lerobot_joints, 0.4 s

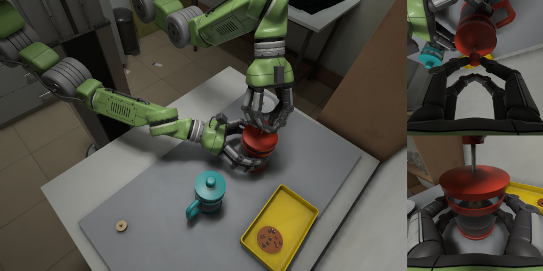R joints -19 -8 63 39 51 -29 52, 696 91 72, 78 58 -24, 59 -80 0, 81, tips 18 -48 146, 18 49 147, -18 49 147, -18 -48 147. L joints -5 31 46 54 59 -126 -67, 708 85 187, 45 -28 -85, 53 85 0, 15, tips 19 14 145, 18 -17 145, -18 -4 146, -18 4 146. Torso joints 694. Base. Camera 825 -265 600, -39 44 -81, 71 70 4
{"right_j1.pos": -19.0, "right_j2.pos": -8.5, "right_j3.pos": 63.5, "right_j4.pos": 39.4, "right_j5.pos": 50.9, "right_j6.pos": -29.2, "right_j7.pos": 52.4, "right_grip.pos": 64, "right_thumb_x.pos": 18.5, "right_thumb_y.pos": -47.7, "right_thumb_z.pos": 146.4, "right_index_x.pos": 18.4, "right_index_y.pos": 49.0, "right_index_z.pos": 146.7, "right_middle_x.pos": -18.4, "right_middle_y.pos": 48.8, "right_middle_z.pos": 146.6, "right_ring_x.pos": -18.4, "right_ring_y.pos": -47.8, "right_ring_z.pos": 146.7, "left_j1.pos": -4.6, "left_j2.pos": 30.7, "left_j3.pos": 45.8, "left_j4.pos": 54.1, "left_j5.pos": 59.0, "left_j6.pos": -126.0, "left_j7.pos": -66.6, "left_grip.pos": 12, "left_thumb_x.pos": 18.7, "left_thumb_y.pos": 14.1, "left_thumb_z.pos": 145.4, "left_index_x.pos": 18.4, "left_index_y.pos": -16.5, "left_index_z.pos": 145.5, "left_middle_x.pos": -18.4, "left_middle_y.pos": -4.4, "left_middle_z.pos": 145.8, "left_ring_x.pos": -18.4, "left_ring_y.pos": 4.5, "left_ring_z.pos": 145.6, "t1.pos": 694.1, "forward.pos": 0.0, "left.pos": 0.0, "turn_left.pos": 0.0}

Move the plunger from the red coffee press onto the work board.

{"right_j1.pos": -19.0, "right_j2.pos": -8.5, "right_j3.pos": 63.3, "right_j4.pos": 39.4, "right_j5.pos": 51.0, "right_j6.pos": -29.2, "right_j7.pos": 52.3, "right_grip.pos": 52, "right_thumb_x.pos": 18.4, "right_thumb_y.pos": -34.4, "right_thumb_z.pos": 145.5, "right_index_x.pos": 18.4, "right_index_y.pos": 28.0, "right_index_z.pos": 144.7, "right_middle_x.pos": -18.4, "right_middle_y.pos": 26.9, "right_middle_z.pos": 144.6, "right_ring_x.pos": -18.4, "right_ring_y.pos": -25.7, "right_ring_z.pos": 144.7, "left_j1.pos": -4.6, "left_j2.pos": 35.1, "left_j3.pos": 49.3, "left_j4.pos": 49.4, "left_j5.pos": 62.6, "left_j6.pos": -131.4, "left_j7.pos": -62.3, "left_grip.pos": 0, "left_thumb_x.pos": 18.5, "left_thumb_y.pos": -17.1, "left_thumb_z.pos": 126.1, "left_index_x.pos": 18.4, "left_index_y.pos": 27.0, "left_index_z.pos": 115.8, "left_middle_x.pos": -18.4, "left_middle_y.pos": 38.6, "left_middle_z.pos": 109.3, "left_ring_x.pos": -18.4, "left_ring_y.pos": -38.4, "left_ring_z.pos": 109.1, "t1.pos": 694.3, "forward.pos": 0.1, "left.pos": 0.0, "turn_left.pos": 0.0}
